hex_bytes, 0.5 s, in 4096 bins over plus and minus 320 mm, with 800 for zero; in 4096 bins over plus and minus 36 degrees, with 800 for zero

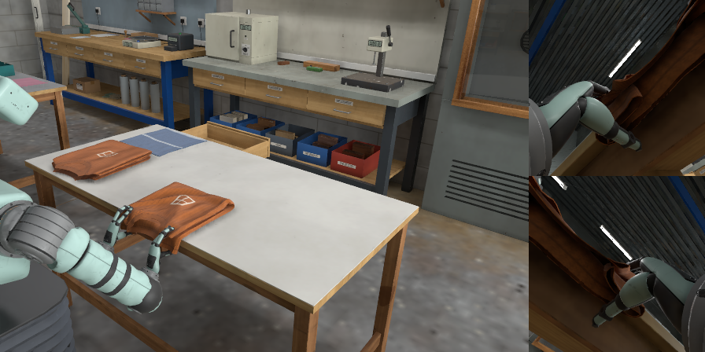R -278 799 1274, 59 -11 80, -7 -99 -9, 81, tips 12 -8 104, 18 86 105, 3 86 105. L -440 799 1402, 59 -11 80, 7 99 9, 81, tips 12 8 104, 17 -86 105, 3 -87 105. Base. Camera 1575, 1 40 92, 100 -3 0

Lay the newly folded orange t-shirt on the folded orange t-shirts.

8008308097F18008002927FF81A8027FF7CD7FE8017CB8008007CC805813800800DE180F6D77E37FC8BE808800865800800800800
